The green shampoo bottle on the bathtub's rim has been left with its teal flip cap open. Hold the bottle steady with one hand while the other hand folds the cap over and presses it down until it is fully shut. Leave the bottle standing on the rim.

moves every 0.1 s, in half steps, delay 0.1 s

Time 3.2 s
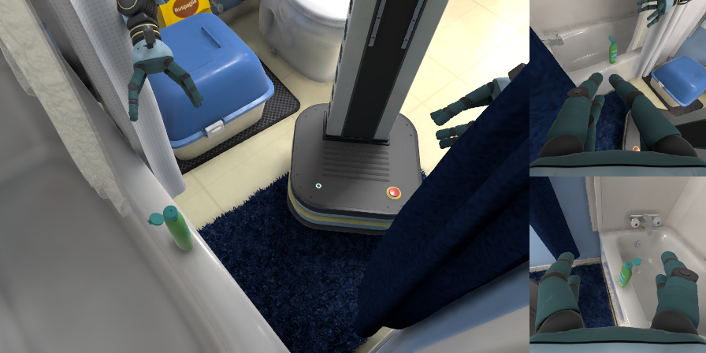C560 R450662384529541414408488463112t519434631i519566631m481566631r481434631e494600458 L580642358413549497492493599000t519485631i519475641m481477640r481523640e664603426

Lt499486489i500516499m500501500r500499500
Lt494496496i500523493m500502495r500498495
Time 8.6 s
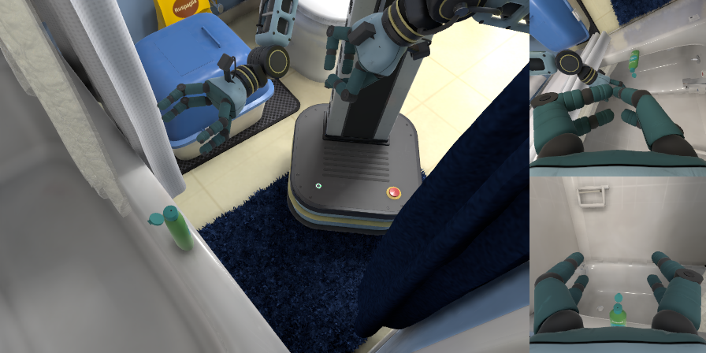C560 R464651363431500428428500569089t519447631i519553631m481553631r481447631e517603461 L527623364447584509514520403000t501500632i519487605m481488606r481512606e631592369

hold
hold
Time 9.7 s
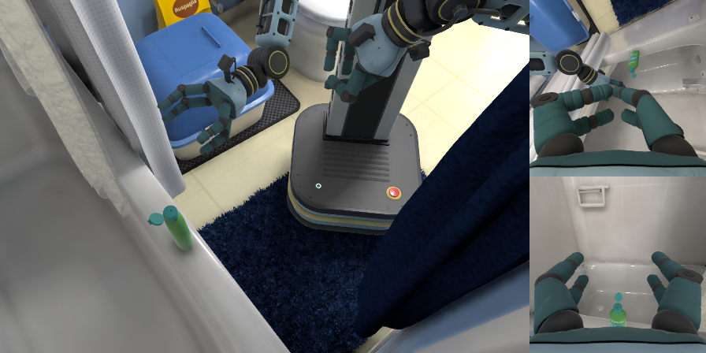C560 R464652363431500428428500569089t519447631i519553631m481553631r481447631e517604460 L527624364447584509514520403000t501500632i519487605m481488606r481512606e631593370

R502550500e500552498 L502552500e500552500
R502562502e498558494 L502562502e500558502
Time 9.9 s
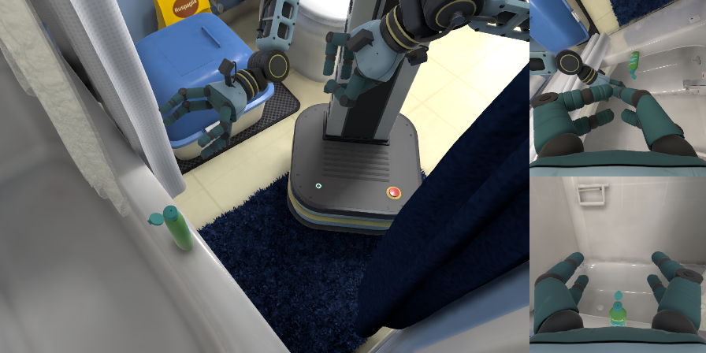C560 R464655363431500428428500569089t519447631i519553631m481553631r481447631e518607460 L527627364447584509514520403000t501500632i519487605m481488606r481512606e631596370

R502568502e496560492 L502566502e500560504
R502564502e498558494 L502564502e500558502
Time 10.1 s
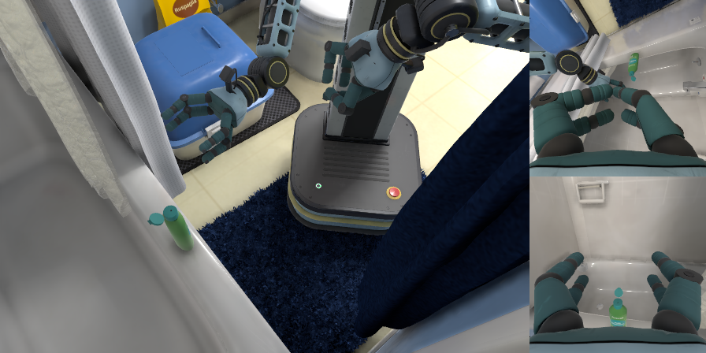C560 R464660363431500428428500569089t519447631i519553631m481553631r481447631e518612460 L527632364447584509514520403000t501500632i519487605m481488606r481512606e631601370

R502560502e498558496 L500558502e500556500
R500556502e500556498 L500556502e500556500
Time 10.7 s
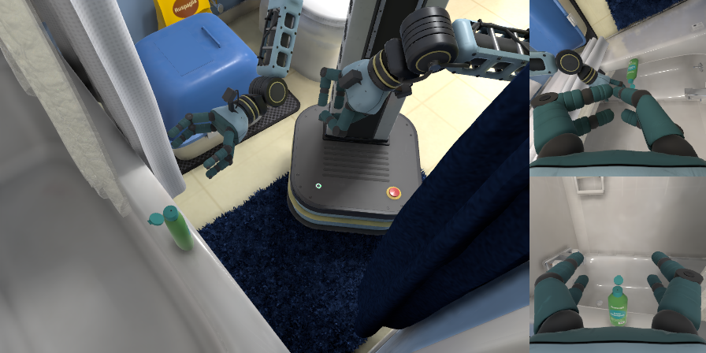C560 R464674363431500428428500569089t519447631i519553631m481553631r481447631e517625460 L527646364447584509514520403000t501500632i519487605m481488606r481512606e631614370

R502556500e500558498 L502556502e500556500
R502554500e500558500 L502554500e500556500
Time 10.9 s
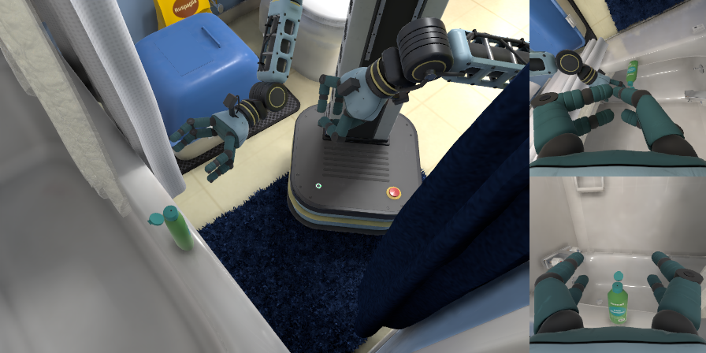C560 R464679363431500428428500569089t519447631i519553631m481553631r481447631e517629460 L527650364447584509514520403000t501500632i519487605m481488606r481512606e631618370

R502556500e500558498 L502556502e500558500
R500554502e500558500 L500554502e500556500
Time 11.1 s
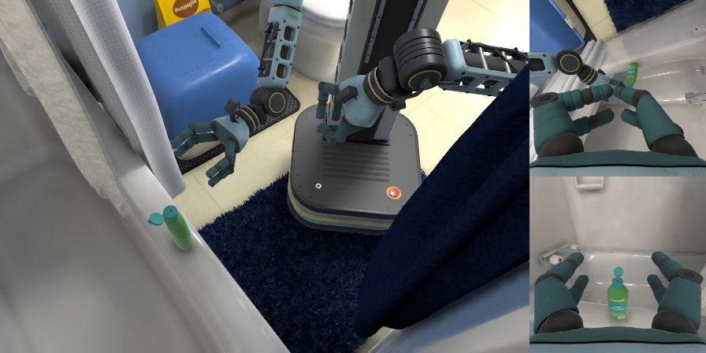C560 R464683363431500428428500569089t519447631i519553631m481553631r481447631e517634460 L528655364447584509514520403000t501500632i519487605m481488606r481512606e631623370

R500556502e500558500 L500556502e500556500
R500556502e500558500 L500556502e500556500
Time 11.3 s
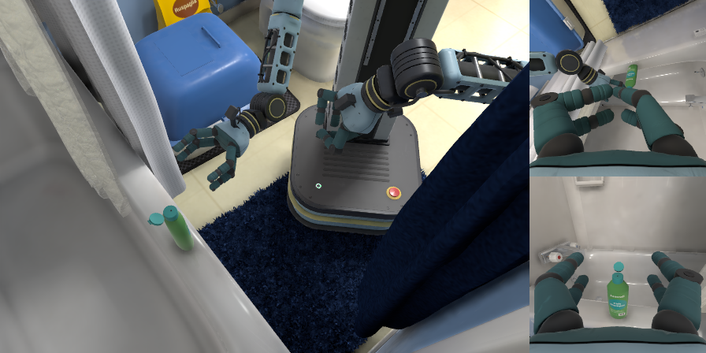C560 R464687363431500428428500569089t519447631i519553631m481553631r481447631e517638460 L528659364447584509514520403000t501500632i519487605m481488606r481512606e631627370

R502556502e500558500 L502556500e500558500
R502554502e500558500 L502554500e500558500
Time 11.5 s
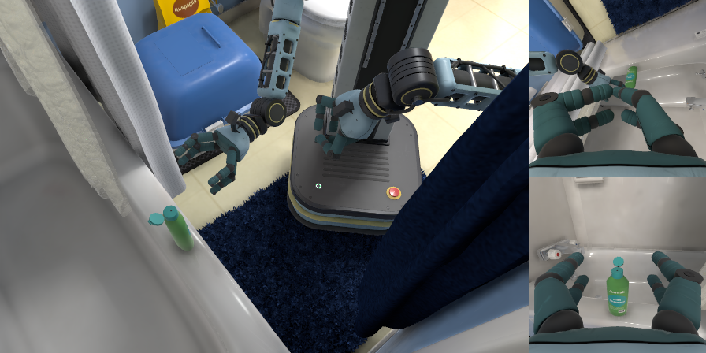C560 R464692363431500428428500569089t519447631i519553631m481553631r481447631e517643460 L527664364447584509514520403000t501500632i519487605m481488606r481512606e631632370

R502554502e500558500 L502556502e500558500
R502554502e500558500 L502556502e500556500
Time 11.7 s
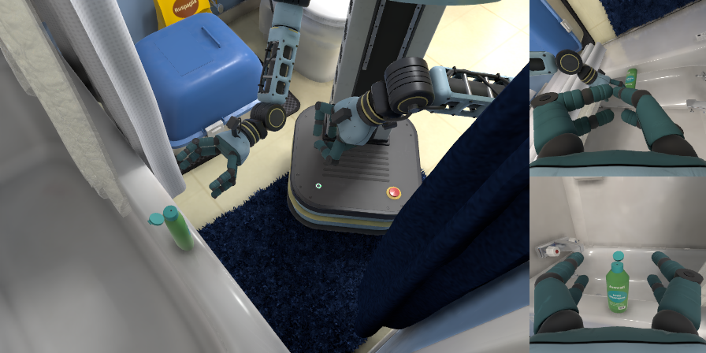C560 R464696363431500428428500569089t519447631i519553631m481553631r481447631e517647460 L527668364447584509514520403000t501500632i519487605m481488606r481512606e631636370

R500556500e500558498 L502556502e500556500
R500556500e500558498 L502554502e500556500
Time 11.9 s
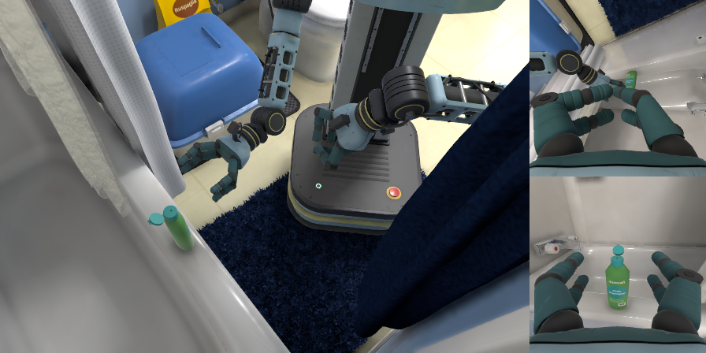C560 R464701363431500428428500569089t519447631i519553631m481553631r481447631e517652460 L527673364447584509514520403000t501500632i519487605m481488606r481512606e631641370

R500554500e500556500 L500552502e500556498
R502546502e502556504 L500548502e498554498
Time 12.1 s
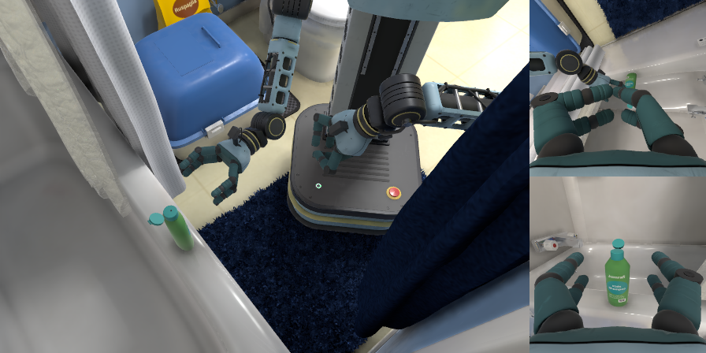C560 R464705363431500428428500569089t519447631i519553631m481553631r481447631e517656460 L528677364447584509514520403000t501500632i519487605m481488606r481512606e631645370

R502536502e504548508 L500538500e498548496
R502526502e504536506 L502526500e498536498
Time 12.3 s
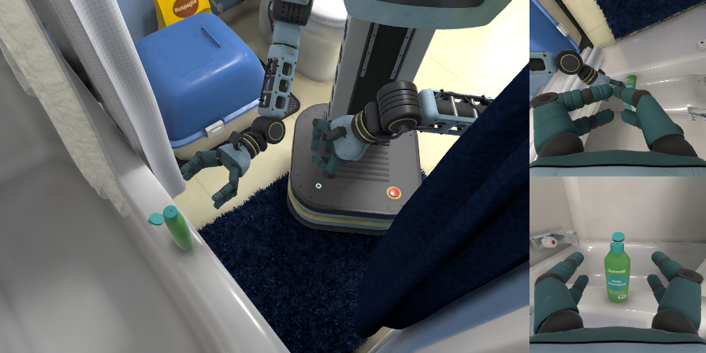C560 R464709363431500428428500569089t519447631i519553631m481553631r481447631e517661460 L527681364447584509514520403000t501500632i519487605m481488606r481512606e631649370

hold
hold
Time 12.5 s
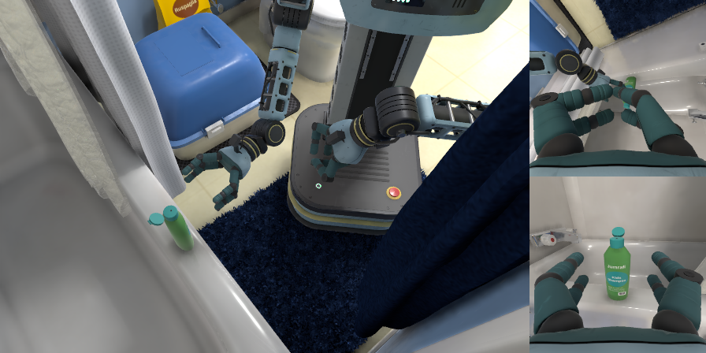C560 R464712363431500428428500569089t519447631i519553631m481553631r481447631e518664461 L527684364447584509514520403000t501500632i519487605m481488606r481512606e631653370

hold
hold
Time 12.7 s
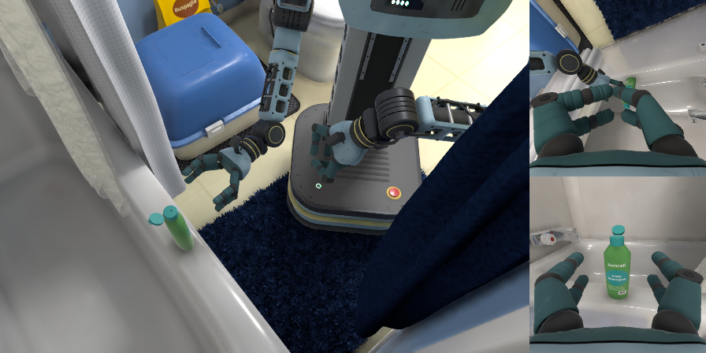C560 R464713363431500428428500569089t519447631i519553631m481553631r481447631e518665461 L527684364447584509514520403000t501500632i519487605m481488606r481512606e631654370

hold
R491510491t500501500i500499500m500499500r500501500 L502500502496508500500
R479524477 L500500502492514498500
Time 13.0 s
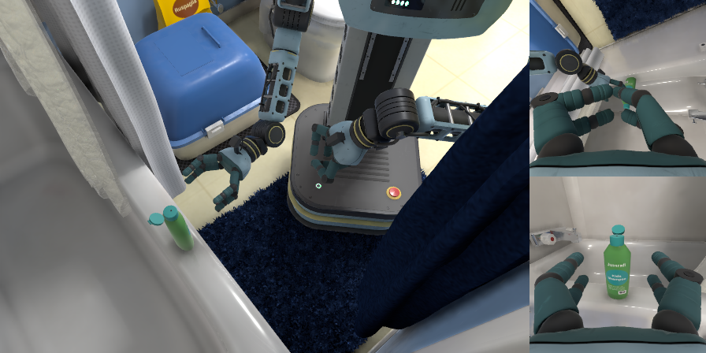C560 R464713363431500428428500569089t519447631i519553631m481553631r481447631e518665461 L527684364447584509514520403000t501500632i519487605m481488606r481512606e631654370

R459540456 L500500502486526499500
R440550440 L500500502480536497500
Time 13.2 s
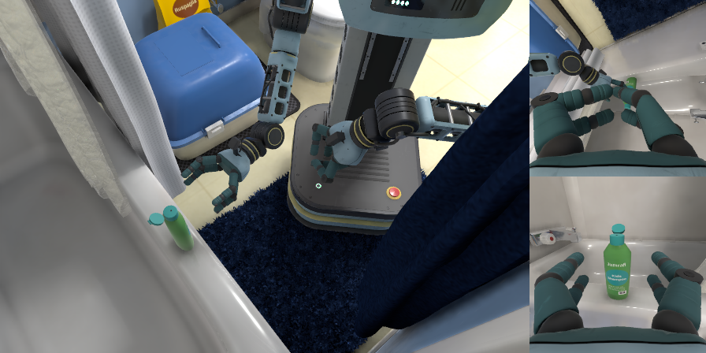C560 R463714362431500428428500569088t519448631i519552631m481552631r481448631e517666459 L528684364447585509511518402000t501500632i519487605m481488606r481512606e630654369

R425550424 L500500500478542497500
R419544419t500507500i500494500m500494500r500506500 L500500500476546497500
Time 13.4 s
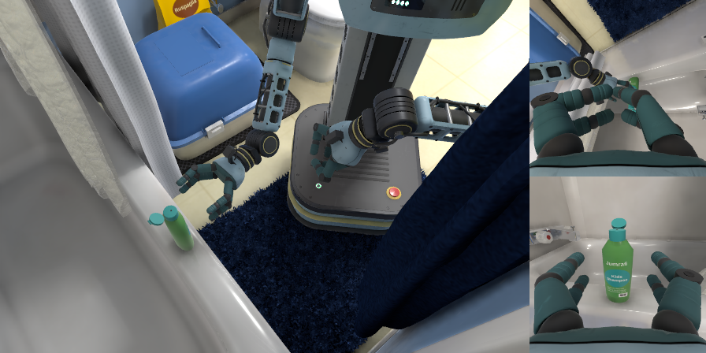C560 R459718357431500428428500569088t519448631i519552631m481552631r481448631e513668453 L527684364449585510503513401000t501500632i519487605m481488606r481512606e630652368

R419530419t500513500i500488500m500488500r500512500 L500498500478546497500
R425520426t500513500i500488500m500488500r500512500 L502498502478544497500
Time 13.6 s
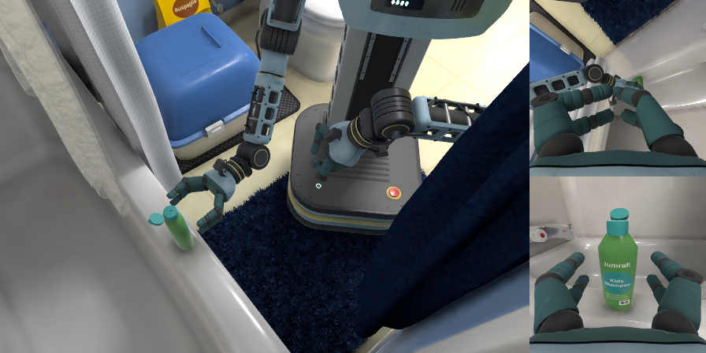C560 R453722351431499427427500569085t519450631i519551631m481551631r481449631e509670444 L527685364451586510491507401000t501500632i519487605m481488606r481512606e629651367

R442510443t500512500i500488500m500488500r500512500 L502498502482536499500
R460504460t500512500i500488500m500488500r500512500 L502500502488526499500
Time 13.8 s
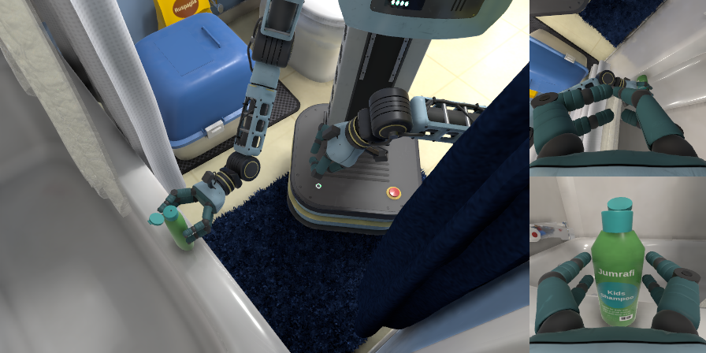C560 R447724344431499428428500569068t519459631i519543631m481543631r481457631e504671435 L527684364453588511479501402000t501500632i519487605m481488606r481512606e628649365

R477500477t500505500i500489500m500489500r500511500
R489498489500502500500t500505500i500495500m500495500r500505500
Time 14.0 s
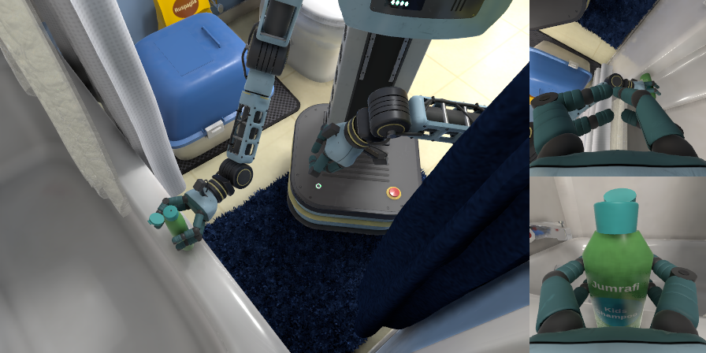C560 R443725341431500428428500569054t519466631i519537631m481537631r481463631e502671430 L527685364454588511471497404000t501500632i519487605m481488606r481512606e628648364

Rt500501500i500499500m500499500r500501500
Rt500507499i500492499m500492499r500508499
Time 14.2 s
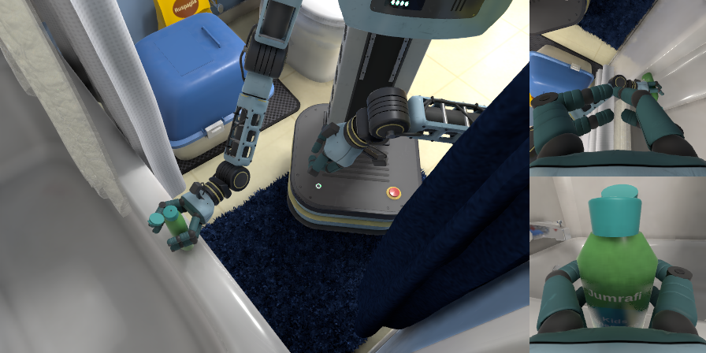C560 R442725339431500428428500569047t519469631i519531631m481531631r481469631e501671429 L527685364455589512468496405000t501500632i519487605m481488606r481512606e628647364

Rt500505500i500495500m500495500r500505500
Rt500505500i500495500m500495500r500505500
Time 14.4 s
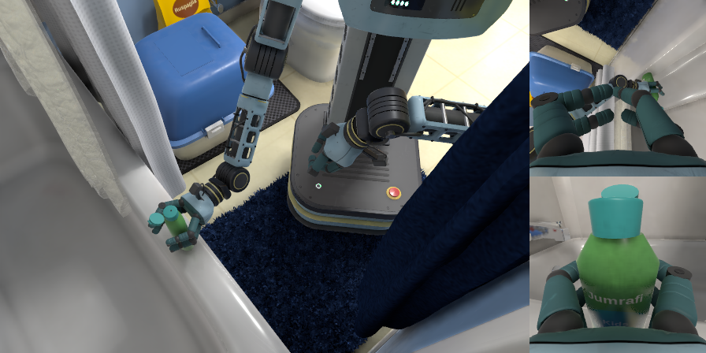C560 R441725339430500428428500570043t519471631i519530631m481530631r481470631e501671428 L527685364455589512468496405000t501500632i519487605m481488606r481512606e628647364

Rt500504500i500496500m500496500r500504500
Rt500504500i500495500m500495500r500505500
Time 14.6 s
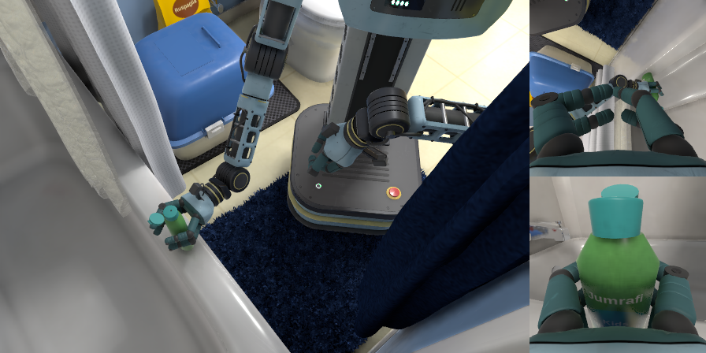C560 R441725339430500428428500570036t519475631i519526631m481526631r481474631e501671428 L527685364455589512468496405000t501500632i519487605m481488606r481512606e628647364

Rt500504500i500495500m500495500r500505500
Rt500504500i500495500m500495500r500505500
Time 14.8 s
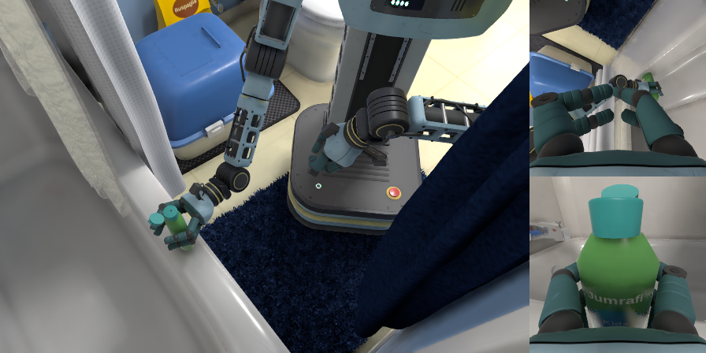C560 R441725339430500428428500570031t519477631i519524631m481524631r481476631e501671428 L527685364455589512468496405000t501500632i519487605m481488606r481512606e628647364

Rt500499500i500495500m500495500r500505500
Ri500495500m500498500r500499500
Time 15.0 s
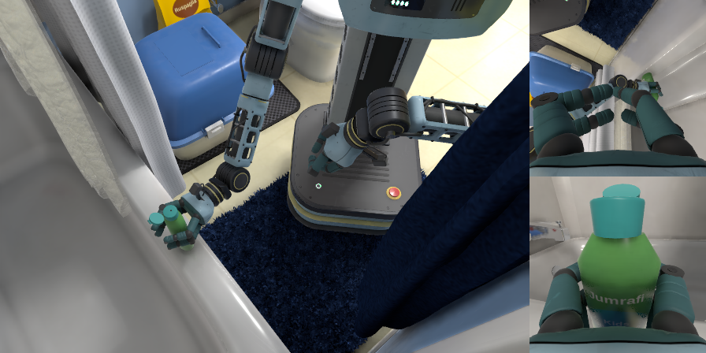C560 R442725339430500428428500570026t519479631i519521631m481521631r481479631e501671428 L527685364455589512468496405000t501500632i519487605m481488606r481512606e628647364

Rt500503499i500496499m500495499r500505499
Rt500513496i500484493m500483493r500518493
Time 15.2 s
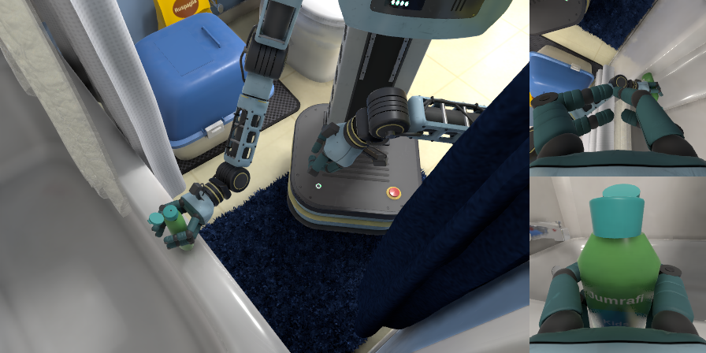C560 R441725339430500428428500570025t519478631i519518631m481520631r481479631e501671428 L527685364455589512468496405000t501500632i519487605m481488606r481512606e628647364

Rt500521492i500473486m500472486r500530486
Rt500520492i500472485m500471485r500531484
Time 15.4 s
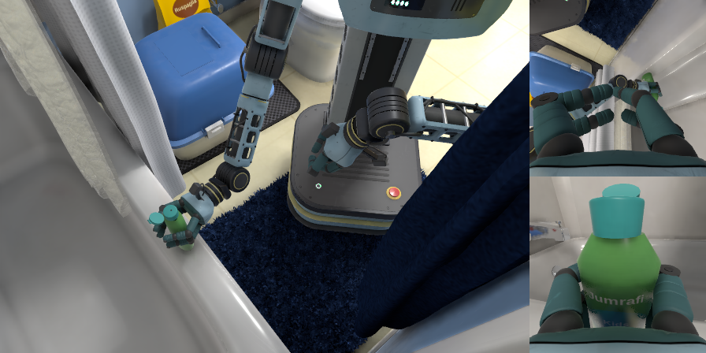C560 R441725339430500428428500570014t519484629i519514629m481514629r481483629e501671428 L527685364455589512468496405000t501500632i519487605m481488606r481512606e628647364

Rt500515494i500477489m500477489r500527487
Rt500511496i500483492m500482492r500521490
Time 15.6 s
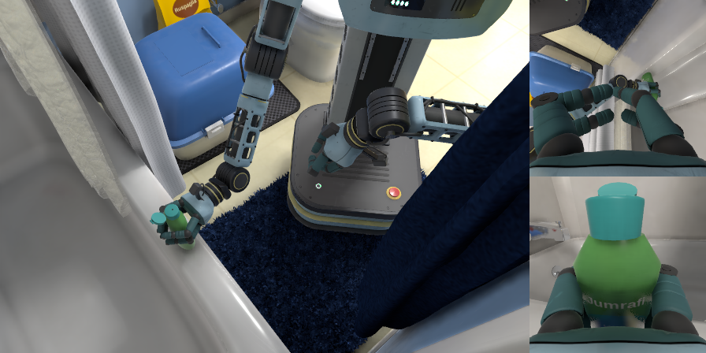C560 R441725339430500428428500570002t519489627i519507625m481508626r481489626e501671428 L527685364455589512468496405000t501500632i519487605m481488606r481512606e628647364

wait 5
R504498500
hold
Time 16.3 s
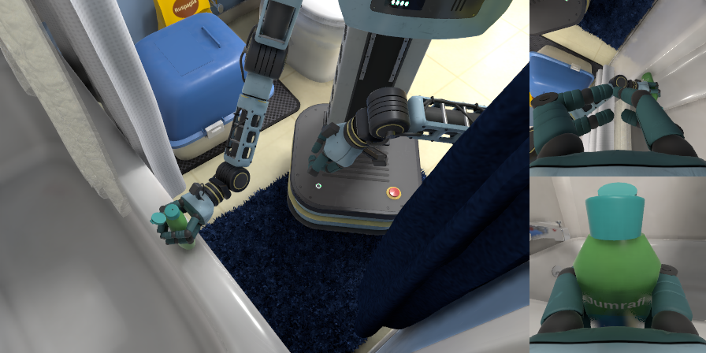C560 R441725339430500428428500570002t519489627i519508625m481509626r481489626e501671428 L527685364455589512468496405000t501500632i519487605m481488606r481512606e628647364

hold
hold
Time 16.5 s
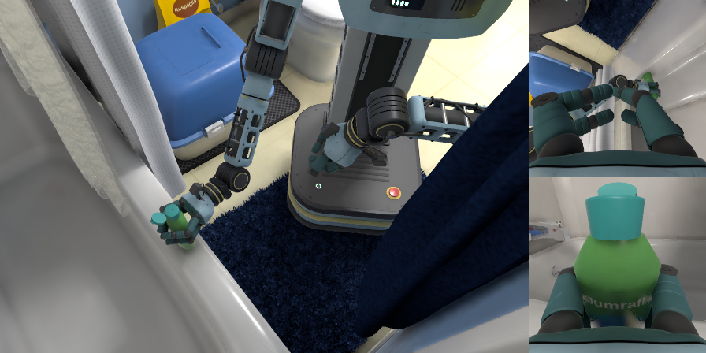C560 R442725339430500428428500570002t519489627i519508625m481509626r481489626e501671428 L527685364455589512468496405000t501500632i519487605m481488606r481512606e628647364

hold
hold
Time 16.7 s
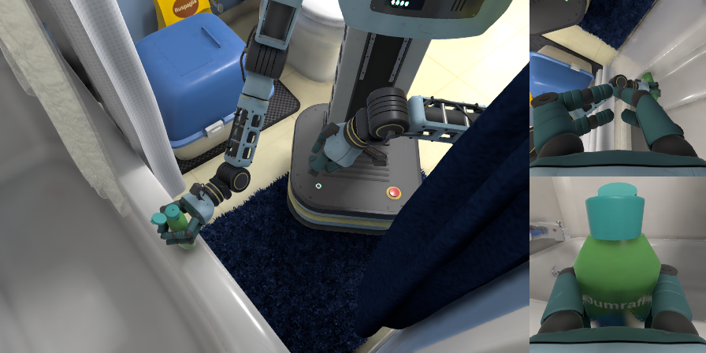C560 R442725339430500428428500570002t519489627i519508625m481509626r481489626e502671428 L527685364455589512468496405000t501500632i519487605m481488606r481512606e628647364

hold
R504480504500494500500 L498502496498502500500
R512458507500486500500 L493506490498504500500
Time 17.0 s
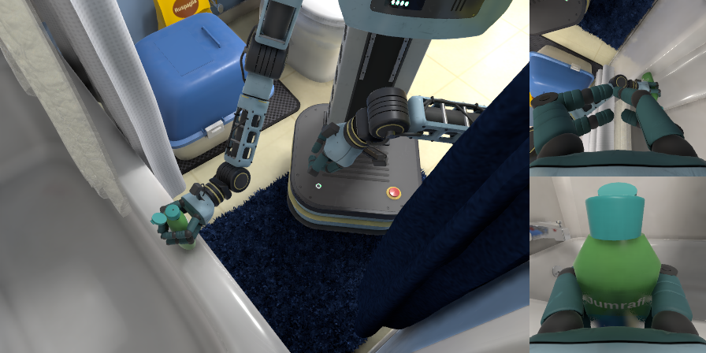C560 R442725339431500428428500569002t519489627i519508625m481509626r481489626e502671428 L527685364455589512468496405000t501500632i519487605m481488606r481512606e628647364

R541438516500476500500 L487512485496506500500
R576432527500468500500t500511495i500484493 L481516479496508500500
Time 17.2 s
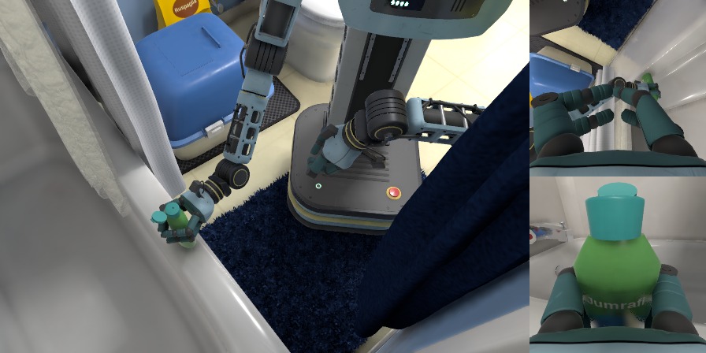C560 R443722339433500426426500567002t519489627i519508625m481509626r481489626e501671431 L527685363455589512467496406000t501500632i519487605m481488606r481512606e627647364

R606442538498462502500 L474520476494510500500
R625458542498458502500 L470522474494510500500
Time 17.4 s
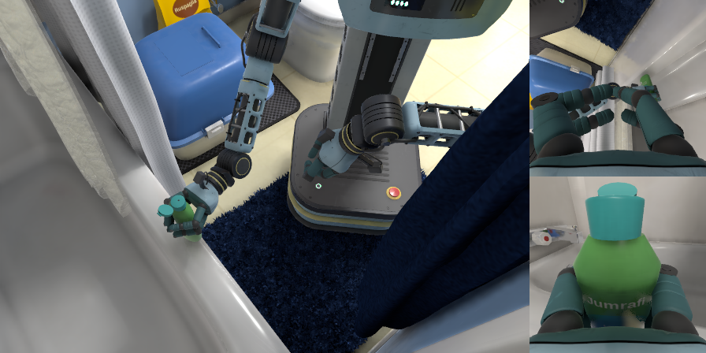C560 R449717341440501420420500560002t519490626i519508625m481509626r481489626e502670440 L525687361456589512465495407000t501500632i519487605m481488606r481512606e626647364

R633478544498456500500 L468522476494510500500
R637492544498454500500 L467520478494510500500
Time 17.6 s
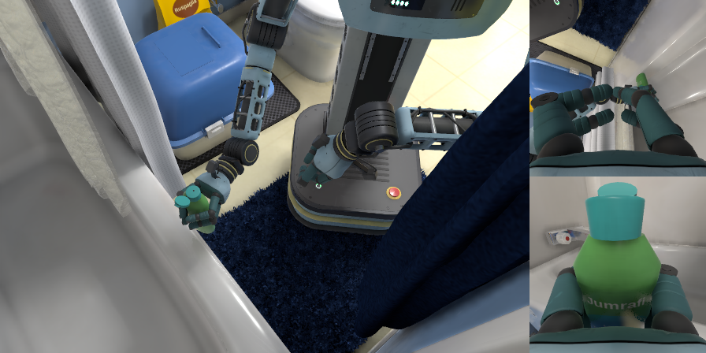C560 R459714345449500414414500551002t519490626i519508625m481509626r481489626e502668449 L523689359456589512462494408000t501500632i519487605m481488606r481512606e623646364

R637500546498454500500 L465520480494510500500
R639506546498454500500 L461518484494510500500
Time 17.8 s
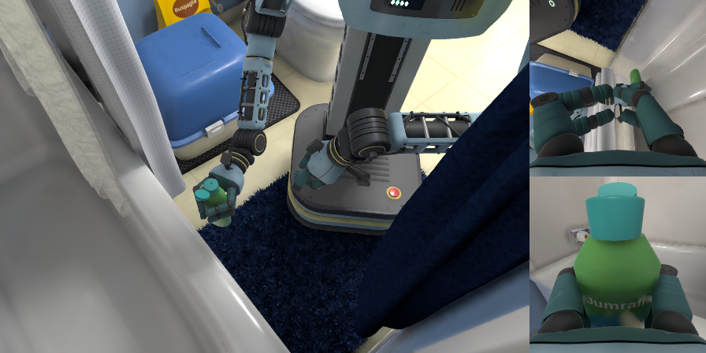C560 R469713348460500409409500540002t519490626i519508625m481509626r481489626e501665456 L520690357457589512459492409000t501500632i519487605m481488606r481512606e620645364

R639508546500456500500 L459518488494510500500
R639510546500456500500 L457516491494510500500
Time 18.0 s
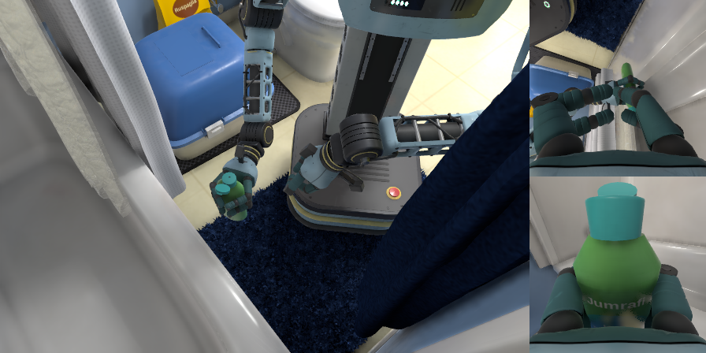C560 R480714352471500404404500529002t519490626i519508625m481509626r481489626e499663460 L517692356457590512457491410000t501500632i519487605m481488606r481512606e616644364

R635510544500456500500 L458514495494510500500
R629510542500458502500 L460510498496508500500
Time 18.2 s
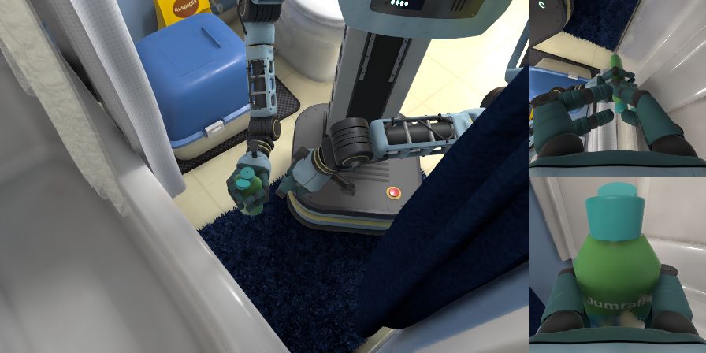C560 R491715355481500402402500519002t519490626i519508625m481509626r481489626e497661462 L513693355458590512454490412000t501500632i519487605m481488606r481512606e612643365

R604508536500464500500 L468508502496506500500
R578504525498474500500 L476504501
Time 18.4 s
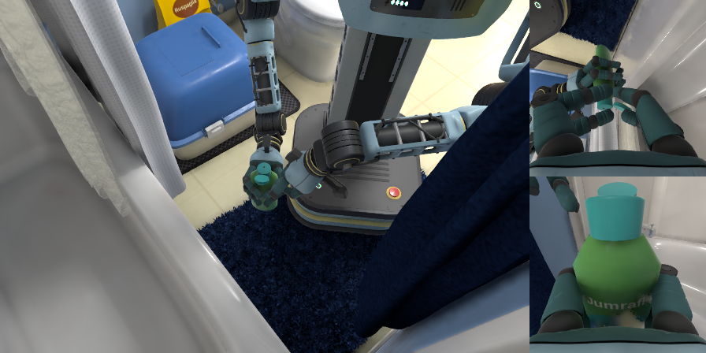C560 R501716359492500400400500508002t519490626i519508625m481509626r481489626e496659464 L510695355458590512452490413000t501500632i519487605m481488606r481512606e608642366

R547502515 L486502503498502502500
L494500502498502502500
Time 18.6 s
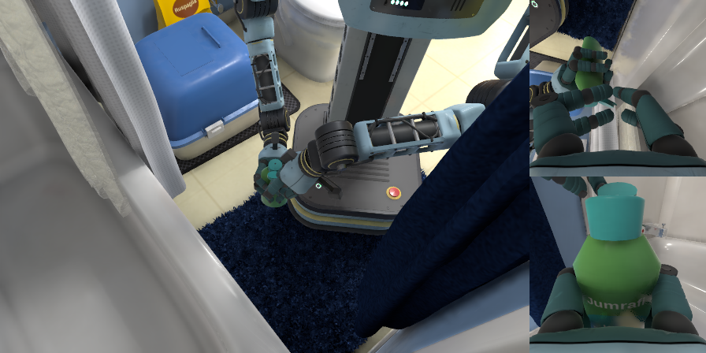C560 R507716361499500400400500501002t519490626i519508625m481509626r481489626e495659464 L508695355458590512451489414000t501500632i519487605m481488606r481512606e605641367

R510498503500496502500
hold
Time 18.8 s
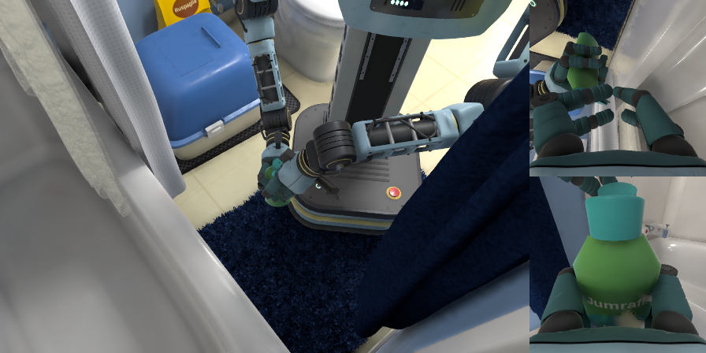C560 R509716361501499400400500499002t519490626i519508625m481509626r481489626e495659464 L507695355458590512450488414000t501500632i519487605m481488606r481512606e605641367

R502498502502498500500
hold
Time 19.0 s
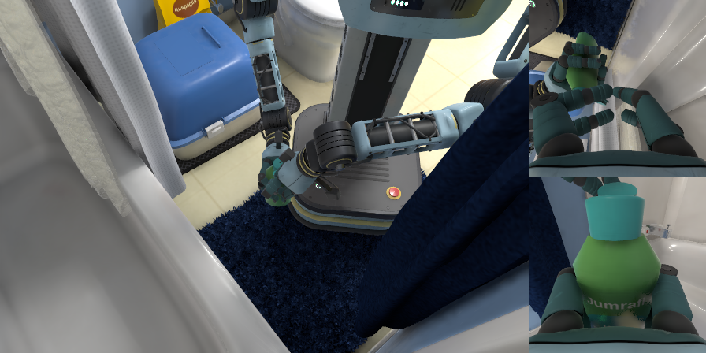C560 R509716361501499400400500499002t519490626i519508625m481509626r481489626e495659464 L507695355458590512450488414000t501500632i519487605m481488606r481512606e605641367

hold
L503506516
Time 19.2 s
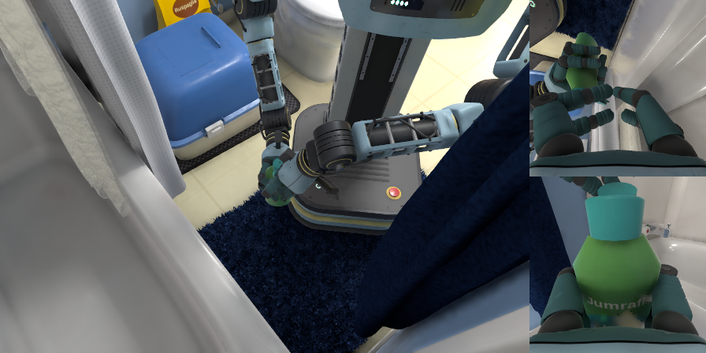C560 R509717361502500400400500498002t519490626i519508625m481509626r481489626e494659464 L507695355458590512450488414000t501500632i519487605m481488606r481512606e605641367

L506508530502498498500
L506494534
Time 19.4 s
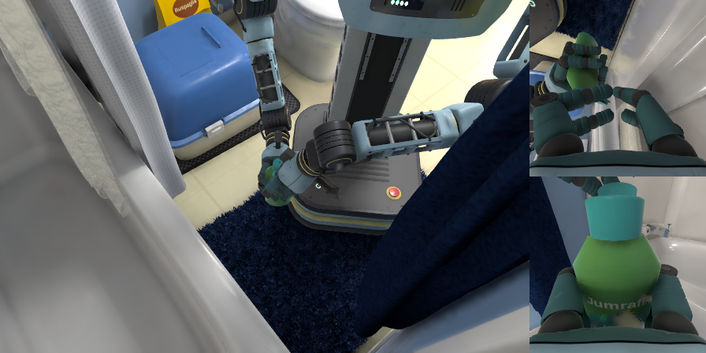C560 R509717361502500400400500498002t519490626i519508625m481509626r481489626e494658464 L507696356458590512450488414000t501500632i519487605m481488606r481512606e605642367

L506472530
L506460528500500500500
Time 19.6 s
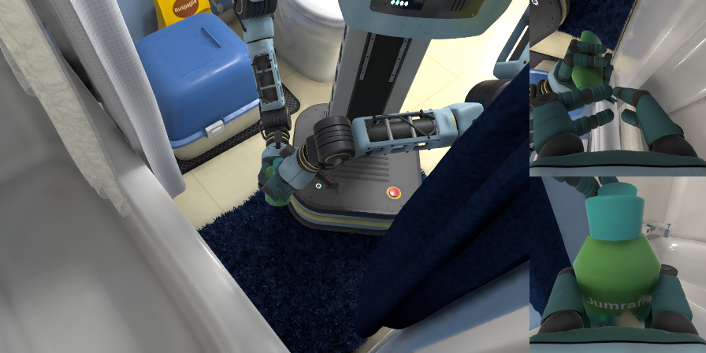C560 R509717361502500400400500498002t519490626i519508625m481509626r481489626e494658464 L508695359458590512451489414000t501500632i519487605m481488606r481512606e605642368

L508458530
L508466536
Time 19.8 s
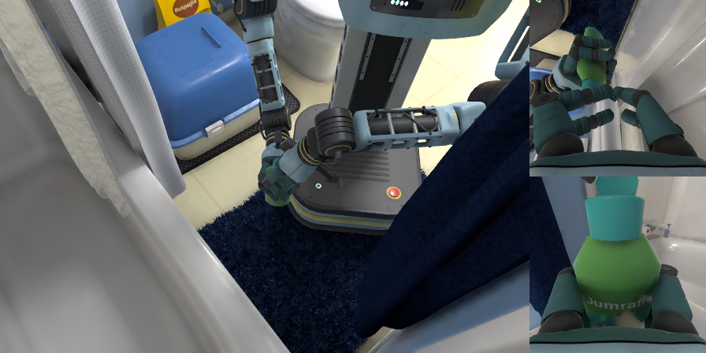C560 R509716361502500400400500498002t519490626i519508625m481509626r481489626e494658464 L508692361458590512451489414000t501500632i519487605m481488606r481512606e606642367

L509474542
L507484548
